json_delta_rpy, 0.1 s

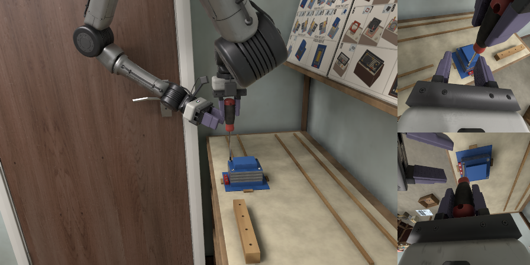R 267 158 230, 0 0 -100, 99 -11 0, 33. L 242 215 185, 75 -55 -36, -59 -81 0, 45. Base. Camera 70 -701 489, 11 93 -34, 99 -14 -5

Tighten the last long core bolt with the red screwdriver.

{"right": {"position": {"x": 0.4, "y": -0.1, "z": 0.0}, "rotation": {"roll": 0.0, "pitch": 0.0, "yaw": -11.7}, "grip": 0.00}}
